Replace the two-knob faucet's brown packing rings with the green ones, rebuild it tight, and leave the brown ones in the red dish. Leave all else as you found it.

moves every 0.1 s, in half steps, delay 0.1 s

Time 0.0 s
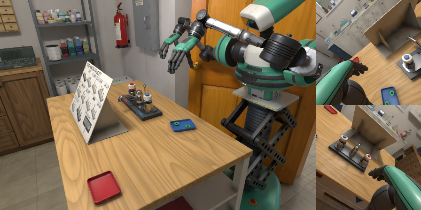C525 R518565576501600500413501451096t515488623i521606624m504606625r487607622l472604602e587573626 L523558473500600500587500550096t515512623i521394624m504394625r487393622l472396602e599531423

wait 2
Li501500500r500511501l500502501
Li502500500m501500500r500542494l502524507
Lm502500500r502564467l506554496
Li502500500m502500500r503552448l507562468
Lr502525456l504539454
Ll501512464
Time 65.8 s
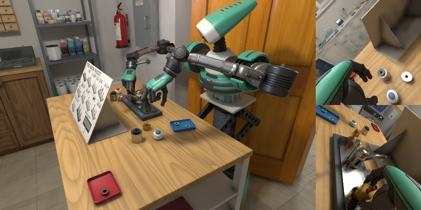C525 R456611540497600497478496403035t514521624i525571626m506570626r490542556l478542551e508561634 L495585437500600500597500526040t515481624i524426625m507426625r490460566l479461559e596554411

R496494499489554507500t501490499i499511499m500511499r500499502l500499503
R498494496489556507500t501486500i499514499m500515499r500498506l500499503
R498494496487556508500t500488500i500513500m500514500r500499504l501499506
R496494497487554508500m500509500l500500504
R496494497489554507500i500503500r500500502l500500502
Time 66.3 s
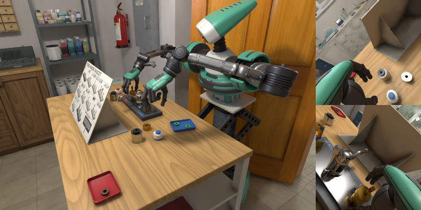C525 R455609539486598489434483427063t515508624i524586625m506586625r490541561l478540554e513570639 L495585437500600500597500526040t515481624i524426625m507426625r490460566l479461559e596554411

R496494497489552507500l500500502
R498494496493534505500r500500502
Rr500500502
Rr500500502l501500501
Rr500500502
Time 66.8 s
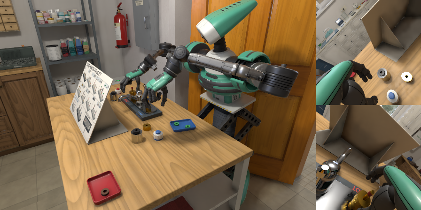C525 R454608538477597488414474456070t514504624i524589625m506590625r490541563l478540558e511566637 L495585437500600500597500526040t515481624i524426625m507426625r490460566l479461559e596554411

R498500500r500500502
R494502497l500499501
R487502496
R474502505t501501500
R462502515t501504501
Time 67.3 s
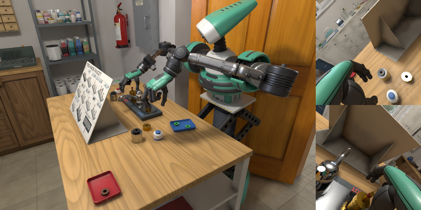C525 R452608538477597489414474456074t515500624i524589625m506590625r490540566l479539559e510564636 L495585437500600500597500526040t515481624i524426625m507426625r490460566l479461559e596554411

R452500506t500507501
R450500488498500500500t500510501e475472479
R463500462t503511501e465454462
R485498445t504510501e460452453
R520498451t507506500
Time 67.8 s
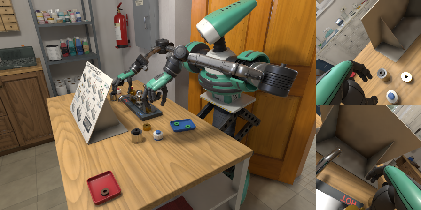C525 R441608535477597488414475456068t511506624i524589625m506590625r490540566l479539560e506559632 L494585437500600500597500526040t515481624i524426625m507426625r490460566l479461559e596554412

R546500468
R554500499t506497500
R545500525t504492500
R527502541t500490500
R508502545t495488500
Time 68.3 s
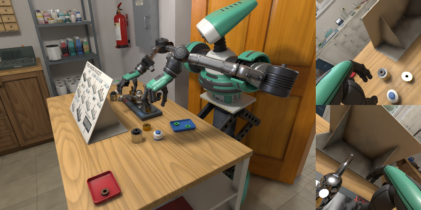C525 R451608532477596488414474456061t523514624i524589625m506590625r490540566l479539560e504557630 L495585437500600500597500526040t515481624i524426625m507426625r490460566l479461559e596554411

R483502542t490489500
R464502533t489493500
R451500512t488501500
R446500490t487508500
R459502463t493511500
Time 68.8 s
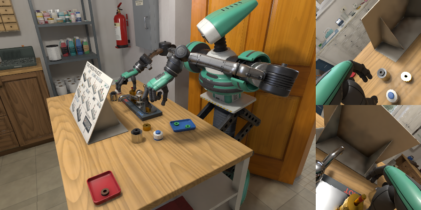C525 R445608540478597488414475456079t513495623i524589625m506590625r490540566l479539560e509564636 L495584438500600500597500526040t515481624i524426625m507426625r490460566l479461559e596554412

R483500446t498509500
R520498451t503507501
R549498470t507503501
R554500499t509497501
R547502524t509489501
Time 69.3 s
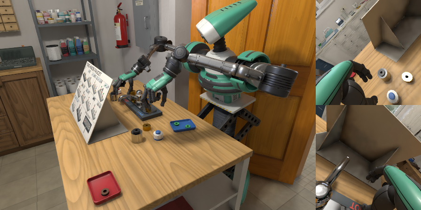C525 R446607529477597488414474455057t510517624i524589625m506590625r490540566l479539560e502554627 L494585437500600500597500526040t515481624i524426625m507426625r490460566l479461559e596554411

R529504543t504484500
R510504549t497482500
R485506544t490483499
R464504533t489490499
R451500512t487500499
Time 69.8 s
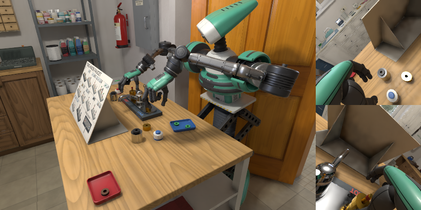C525 R450607538477597488414474456079t522495624i524589625m506590625r490540566l479539560e509564635 L495585437500600500597500526040t515481624i524426625m507426625r490460566l479461559e596554411

R450500490t490505500
R463500464t495508500
R487500447t500507501e462448454
R520498453t504507501e474470465
R546500468t509504502
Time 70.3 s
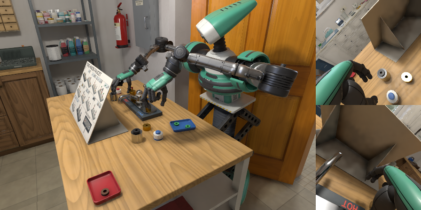C525 R441607532477597488414474456070t504504623i524589625m506590625r490540566l479539560e504555629 L494585437500600500597500526040t515481624i524426625m507426625r490460566l479461559e596554412

R556500497t511497501
R551502524t510490501
R531502542t504485500
R508504549t497484499
R483504544t492487498
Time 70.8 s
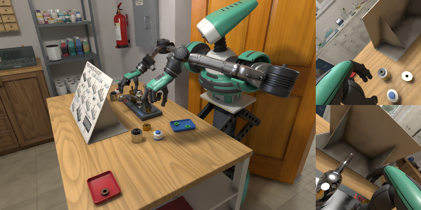C525 R452607534477597488414474456067t525507625i524589625m506590625r490540566l479539560e506559632 L495585437500600500597500526040t515481624i524426625m507426625r490460566l479461559e596554411

R464502533t490494499
R453500512t488501500
R450500490t490506500
R463500464t496509500
R487500447t500508500
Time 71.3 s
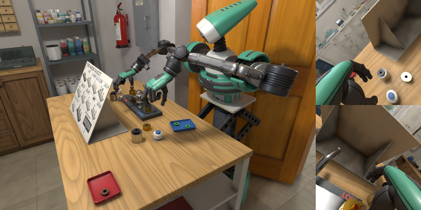C525 R442607538477597488414474456076t510498623i524589625m506590625r490540566l479539560e508561634 L494585438500600500597500526040t515481624i524426625m507426625r490460566l479461559e596553412

R520498453t504506501
R548498468t508503501
R556500497t510497501
R549502524t509490501
R530504545t503486500
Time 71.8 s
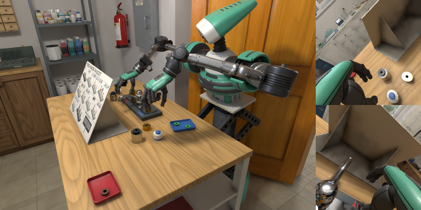C525 R449607530477597488414474456059t518516624i524589625m506590625r490540566l479539560e503554628 L494585437500600500597500526040t515481624i524426625m507426625r490460566l479461559e596553411

R508502551t497485500
R485502544t492488499
R464502533t490495499
R453500510t490502500
R452500488t494505500
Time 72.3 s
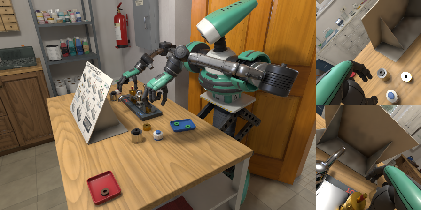C525 R447607540478597488414474456078t515496623i524589625m506590625r490540566l479539560e510564636 L495584438500600500597500526040t515481624i524426625m507426625r490460566l479461559e596554412

R467500462t498505501e465452462
R490500449t501505501e462454452
R521500455t504504501
R547500472t506501500
R554500499t506497500
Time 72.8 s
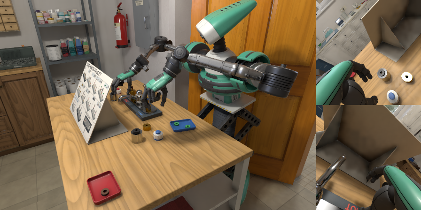C525 R443607530477597488414474456064t511510625i524589625m506590625r490540566l479539560e502554628 L494585437500600500597500526040t515481624i524426625m507426625r490460566l479461559e596554411

R548500526t504492499
R532500546t499491499
R517500552t496493499
R506502535t494497500
Rt495500500
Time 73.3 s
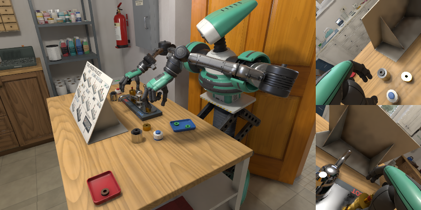C525 R453607537477597488414474456073t518501624i524589625m506590625r490540566l479539560e509563635 L495585437500600500597500526040t515481624i524426625m507426625r490460566l479461559e596554411

Rt498502501
Rt500503501
Rt500503500
R500498502
Rt500502500
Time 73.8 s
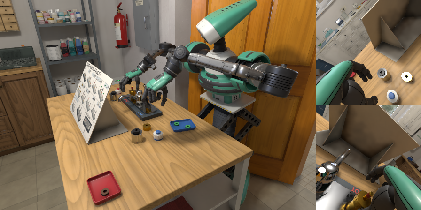C525 R453607538477597488414474456071t515503624i524589625m506590625r490540566l479539560e510565636 L495585437500600500597500526040t515481624i524426625m507426625r490460566l479461559e596554411

R498498502t500502500
hold
R500498500
Rt500502500
Rt501503500
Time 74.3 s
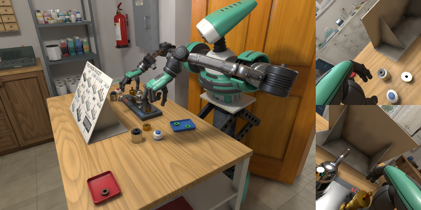C525 R453607538477597488414474456071t515503624i524589625m506590625r490540566l479539560e510565637 L495585437500600500597500526040t515481624i524426625m507426625r490460566l479461559e596554411

R502500500502500500500t500502500i500497500m500497500
R506504503505500493500t500501500i500495500m500492500
R511508507506500487500i500495500m500490500
R513512506506500485500i500495500m500495500
R513512506508500485500i500495500m500496500
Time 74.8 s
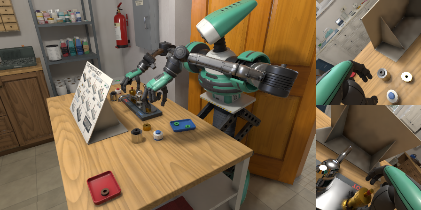C525 R455608539483598491413481455063t515504624i524584625m506581625r490540566l479539560e510564636 L495585437500600500597500526040t515481624i524426625m507426625r490460566l479461559e596554411

R507508505508500485500t500503500i500499500m500499500
R500502500508500485500t500508500i500498500m500497499r500500499l500500499
R498500498508500485500t500503500i500498500m500499500r500500501l501500500
R498498498508500485500t500507500i500495500m500497500
R500498498505502491500t500510500i500490500m500492500r500500501
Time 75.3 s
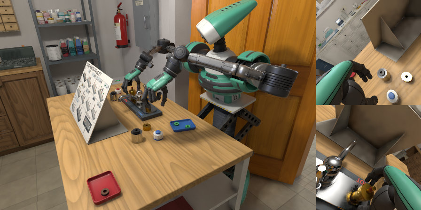C525 R456610540497600499411497454055t515510624i524580625m506579625r490540566l479539559e507559633 L494585437500600500597500526040t515481624i524426625m507426625r490460566l479461559e596554411

Rt500513500i500490500m501495500
Rt500512500i500495500m501495500
Rt500503500i500497500m500496500
Rt500499500i500499500m500499500
Rt501505499i499496499m500498499r500500498l500500499
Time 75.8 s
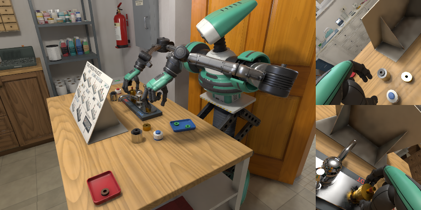C525 R456609540500600500411500455035t515521624i524571625m506570625r490540566l479539560e506556632 L495585437500600500597500526040t515481624i524426625m507426625r490460566l479461559e596554411

Rt501513497i499493498m500496498r500500497l500500497
Rt501516497i499492498m500494498
Rr500500497l501500497
Rt502516497i499490499m500494499r500500497l501501497
R500500498i499490498
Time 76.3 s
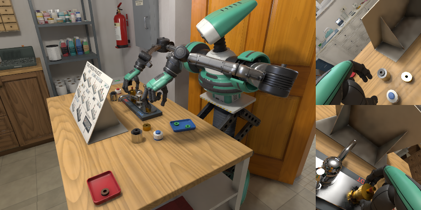C525 R456609540500600500411500455031t515523624i524569625m507569624r490540563l479539556e506556632 L495585437500600500597500526040t515481624i524426625m507426625r490460566l479461559e596554411

Rr500500497l500500498
Rr500500497l500500498
hold
R500498500r499501497l500501498
R500492500
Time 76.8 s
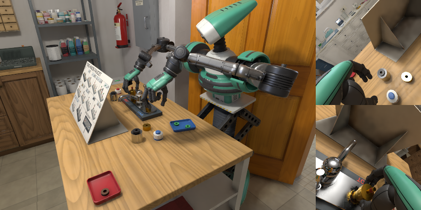C525 R456609539500600500411500455031t514522624i524568625m507568625r491540559l479540553e506556631 L495585437500600500597500526040t515481624i524426625m507426625r490460566l479461559e596554411

R500488500
R502488500r500501499l500501499
hold
hold
Rm499494498r500502499l500501500
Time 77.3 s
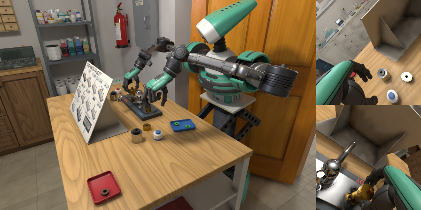C525 R456608539500600500411500455031t515522624i524569625m507568625r490542557l478541551e506556632 L495585437500600500597500526040t515481624i524426625m507426625r490460566l479461559e596554411

hold
R500490500
R500470500
R500444504
R497422512500502500500
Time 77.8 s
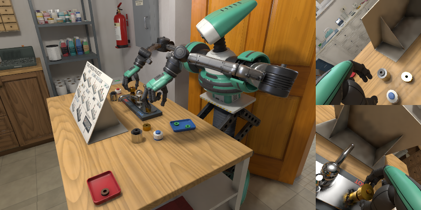C525 R456601540500600500411500455030t515523624i524569625m506567624r490543556l478542551e506555632 L494585437500600500597500526040t515481624i524426625m507426625r490460566l479461559e596554411

R496428531500508500500
R490470564500518500500
R484514587500526498500
R483546589502526498500
R484566583502522500500e544592531
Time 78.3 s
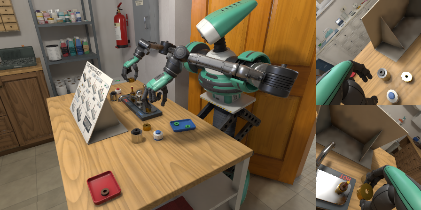C525 R454595554500600499405500469030t515523624i524569625m506567624r490543556l478542551e511563637 L495585437500600500597500526040t515481624i524426625m507426625r490460566l479461559e596554411

R485576578502522502500e551590524
R489580572502520500500e553578518
R491582558500516500500e550562512
R493580543500512500500
R497562523
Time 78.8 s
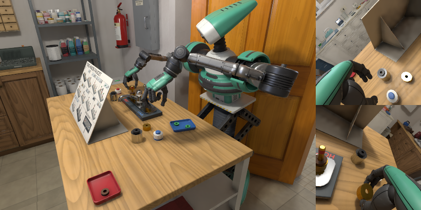C525 R451617573501600499401501486030t515523624i524569625m506567624r490543556l478542551e525586643 L495585437500600500597500526040t515481624i524426625m507426625r490460566l479461559e596554411

R499540506502502502500
R500518500
hold
hold
Rt501510498i499494499m500497499 L492500519500504500500
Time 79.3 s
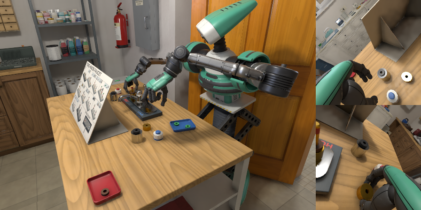C525 R451624575500600500401500487030t515523624i524569625m506567624r490543556l478542551e528590643 L495585437500600500597500526040t515481624i524426625m507426625r490460566l479461559e596554411

Rt500502500i500499500m500499500 L485500540500508500500
R500498500t500499500i500501500m500501500 L476500563500510500500e465486510
R500496500t500499500i500502500m500502500 L468500585500514500500e448480519
R500492500t500498500i500502500m500502500 L462500597500518500500
R500486500t500498500i500502500m500503500 L460502602500518500500
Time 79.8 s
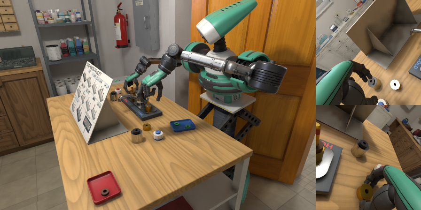C525 R451624574500600500401500487034t514521624i524571626m506569625r490543556l478542551e528589643 L489585453500600500599500516040t515481624i524426625m507426625r490460566l479461559e588551414

R500474500t500493500i500507500m500508500r500498502l500499502 L460502602500518500500
R498462502t501492500i500510500m500511501r500497504 L460502602500518502500
R490448513r500498507l501498505 L460500602502516502500
R479442529500498500500l500499503 L462500601502516500500
R465446545500494500500t500499500r500500503l501498504 L460500604500518500500
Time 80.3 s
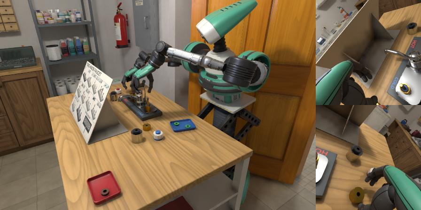C525 R449614576500600500401500487053t515512624i524581626m506580625r490540561l478540555e527588643 L478585481500600500600500500040t515481624i524426625m507426625r490460566l479461559e569549424

R455456558500492500500m501501500r500500502l501498503 L460500604500518502500
R453464562500492500500i499500500r500500502l501499503 L460500604500518502500
R457470558500492500500r500500502 L460502602500518502500e444496569
R467478544500494500500r500500502 L462504601500518502500e450494573
R477486529l500500501 L462504601500518502500
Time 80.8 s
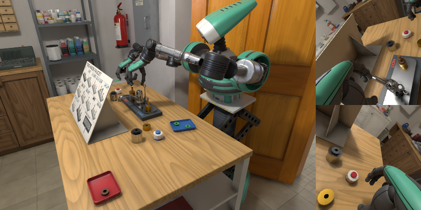C525 R438604592501600500402501480054t515512624i523582626m507581626r490541565l479539559e525588642 L467586510500600500599500483040t515481624i524426625m507426625r490460566l479461559e552548442

R490492513 L460508600502518500500
L462516597502516500500
R500500500 L465534589500514502500
L471546574500512502500
L483550542500508502500
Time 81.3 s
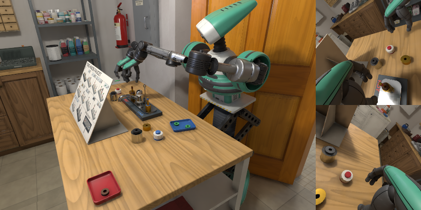C525 R436602594500600500402500480054t515512624i523582626m507581626r490540566l479539559e524587642 L457593538501600500594499467040t515481624i524426625m507426625r490460566l479461559e539552469

L494546513
L500528498
L501508496
hold
L500500500
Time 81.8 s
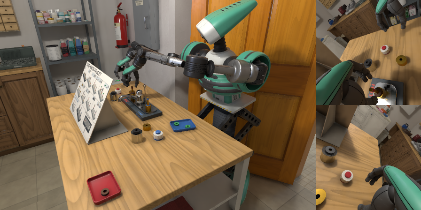C525 R436602594500600500402500480054t515512624i523582626m507581626r490540566l479539559e524587642 L456599539500600500594500466040t515481624i524426625m507426625r490460566l479461559e539555469

L500504500
L501522496
L503540492t500498500i500503500m500502500
L501548492t500492500i500508500m500508500
L500544498t500489500i500512500m500511500
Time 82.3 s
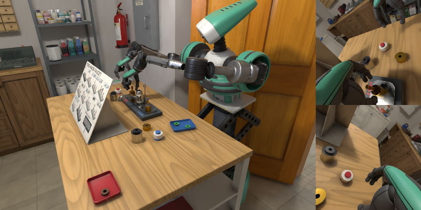C525 R436602594500600500402500480054t515512624i523582626m507581626r490540566l479539559e524587642 L457605538500600500594500466038t515480624i524427625m507427625r490460566l479461559e539557468

L500528500500502500500t500490500i500510500m500511500
Lt500492500i500505500m500505500
Lt500501500i500501500m500499500
Lt501498499i499503499m500500499r500500499
Lt501496499i499504499m500502499r500500497l500500497
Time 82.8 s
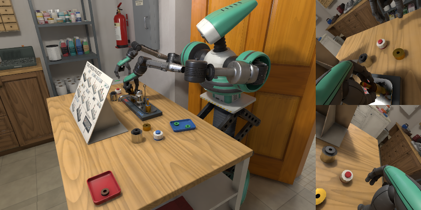C525 R436602594500600500402500480054t515512624i523582626m507581626r490540566l479539559e524587642 L457610538500600500594500465021t515473624i524436626m507436625r490460566l479461559e538560467

Lt501494499l501500497
L500498500t501493499i499504499m500503500r500500497
L500480500r500500497l501499498
L500458500i499505499m499504499l500500498
L502426500t500494499i500506499r500500497l500500498
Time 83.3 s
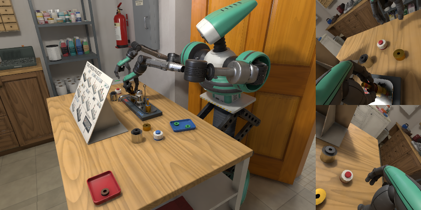C525 R436603594501600500402501480054t515512624i523582626m507581626r490540566l479539559e524587642 L457607538500600500594500465018t515471624i523438625m507438625r490460562l479460556e538559467

L505410491t500494499i500505499m500501500r500499498l500499498
L515426460500494500500
L525454424500486500500i499504499
L531478406500482500500r499499499
L532492399500480500500t501493498m500502499l500500499
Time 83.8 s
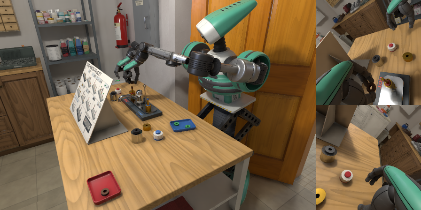C525 R436602594500600500402500480054t515512624i523582626m507581626r490540566l479539559e524587642 L460590527499600500596501471018t514471624i524438626m506439625r490459559l479459553e542550460

L534498399500480498500t501492498i499505498r500499498
L534498399500482498500i499506498m500503499r500499498l500499498
L534498399500482498500
L534498399500482498500r500499498
L532500399500480498500
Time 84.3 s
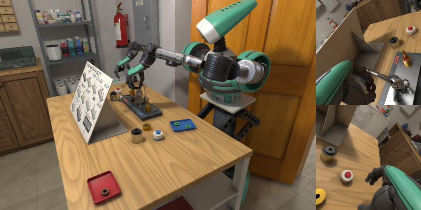C525 R436602594500600500402500480054t515512624i523582626m507581626r490540566l479539559e524587642 L469589500499600500599501489017t514471624i524438626m507439625r490458557l478458551e554549439

L528500400500480498500
L524502398500482500500
L520504397500482500500t501494498i499505498m500501499
L516506397500480498500t501495499i499504499r500500501
L509508396498480498500l501501501
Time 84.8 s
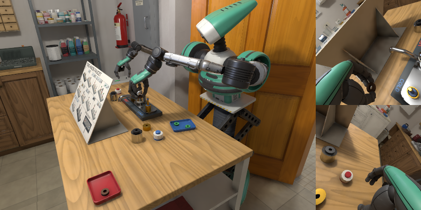C525 R436602594500600500402500480054t515512624i523582626m507581626r490540566l479539559e524587642 L475590472499600501600500507017t514471624i524439625m507439625r490457556l478458551e568550424

L503510397496480502500m500501500r500500502
L499512397497480506500l500501501
L493516398497482508500
L488518401495482509500e525508487
L484518401495482511500
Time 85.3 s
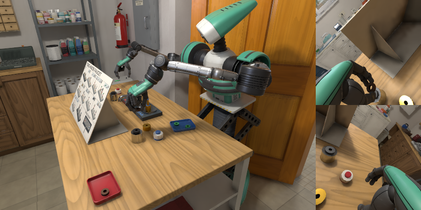C525 R436602594500600500402500480054t515512624i523582626m507581626r490540566l479539559e524587642 L474594443495600498597505525018t514471624i524438626m507438625r490457558l478459552e578554417

L478518404495482511500
L474526404493482511500t501493498i499505498
L468526405493484511500t502492498i499506498m500502499r500500499
L466526405495484511500l501499499
L466526407495484511500r499500498
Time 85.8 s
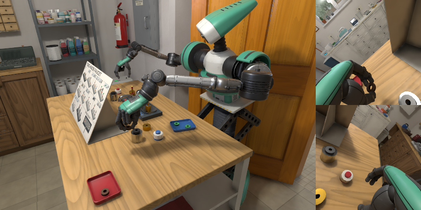C525 R436602594500600500402500480054t515512624i523582626m507581626r490540566l479539559e525587642 L467600417487599492591515540017t515471624i524438625m507439625r490457558l478459552e580558416

L465526410493482511500t501492498l500499499
L464526408493482511500
L464526408495484511500
L465526410495484511500
L465526416493484511500
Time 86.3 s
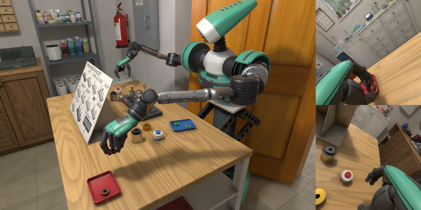C525 R436602594500600500402500480054t515512624i523582626m507581626r490540566l479539559e525587642 L457607391480597486581525552017t515471624i524438625m507439625r489458556l478458551e573564419

L468522423493486511500
L477516442495488509500
L483510464497492506500
L490502483
L498500496
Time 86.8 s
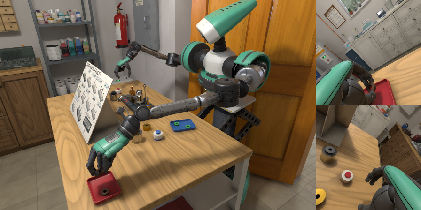C525 R436602594500600500402500480054t515512624i523582626m507581626r490540566l479539559e525587642 L450612375475595480574532560017t515471624i524438625m507439625r489458556l478458551e561569427

Lt501495499i500504499m500501500
Lr500500501l501501501
hold
Lr500500502
L498498500
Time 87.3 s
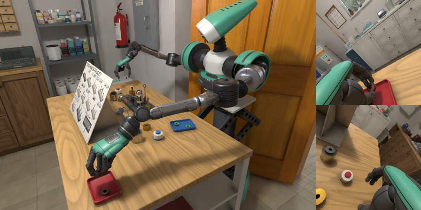C525 R436602594500600500402500480054t515512624i523582626m507581626r490540566l479539559e525587642 L450612374475595480574533559018t515471624i524438626m507438625r489458557l478459552e560570428

L498496500
L498498502
hold
hold
hold
L502518498
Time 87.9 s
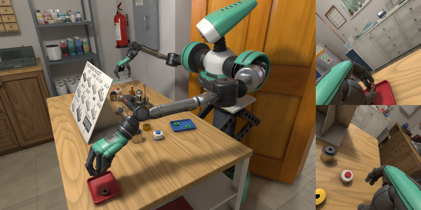C525 R436602594500600500402500480054t515512624i523582626m507581626r490540566l479539559e525587642 L450612375474595480574533559018t515471624i524438626m507438625r490458558l478459552e560569429

L502538498
L502546498
L500540500
L500524500
hold
